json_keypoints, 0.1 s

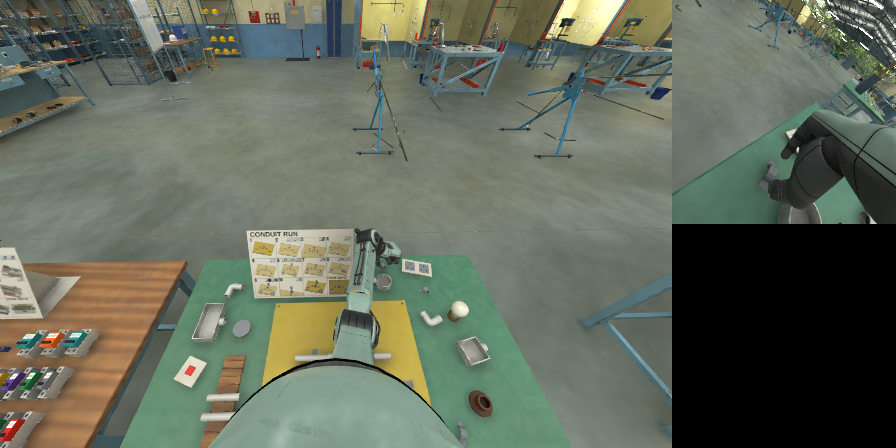R 717 -223 41, 0 0 -100, 37 -93 0, 22, tips 19 27 148, 20 85 150, 8 52 89, -13 48 80. Base. Head 0 45. Camera 111 0 891, 71 0 -71, 0 -100 0
{"arm": {"points": [716.8, -223.2, 161.1, 709.5, -203.3, 41.1, 724.9, -242.5, 41.0], "thumb": [19.4, 27.4, 148.3], "index": [19.6, 85.2, 149.8], "middle": [8.3, 52.1, 89.4], "ring": [-13.4, 48.2, 79.7]}, "base": [0.0, 0.0, 0.000], "head": [-0.001, 0.784]}

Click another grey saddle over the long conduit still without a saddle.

{"arm": {"points": [718.9, -224.2, 152.9, 711.6, -204.5, 33.0, 726.9, -243.4, 32.9], "thumb": [19.6, 27.4, 148.3], "index": [19.5, 84.9, 149.7], "middle": [8.2, 52.0, 88.9], "ring": [-13.4, 48.1, 79.7]}, "base": [0.2, 0.0, 0.000]}
